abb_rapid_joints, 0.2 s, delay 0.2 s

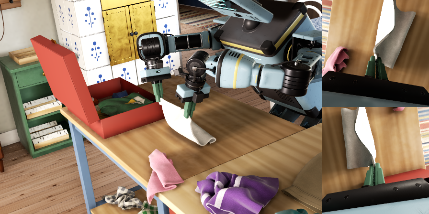R joints 126 24 -75 86 92 -87 -29, 591 -53 129, 12 30 -95, 99 0 12, 3. L joints 131 38 -83 91 100 -83 -38, 591 150 127, 11 -30 -95, -99 1 -12, 5. Torso joints 280. Base. Camera 1390 1458 791, -43 -82 -38, -86 51 -11
T_ROB_R: MoveAbsJ [125.6,24.3,-75.2,86.2,91.6,-86.6,-28.9], vmax, fine, tool0;
T_ROB_R: g_MoveTo 2.8;
T_ROB_L: MoveAbsJ [130.6,38.5,-83.0,90.9,100.0,-82.6,-38.2], vmax, fine, tool0;
T_ROB_L: g_MoveTo 4.6;
Set_torso [280.0];
Set_base [0.0,0.0,0.0];

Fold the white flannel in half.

T_ROB_R: MoveAbsJ [124.5,29.3,-76.3,99.7,81.6,-80.4,-22.4], vmax, fine, tool0;
T_ROB_R: g_MoveTo 0.5;
T_ROB_L: MoveAbsJ [131.1,44.1,-85.0,104.3,90.2,-74.1,-31.9], vmax, fine, tool0;
T_ROB_L: g_MoveTo 0.0;
Set_torso [278.6];
Set_base [-0.2,-0.1,0.0];
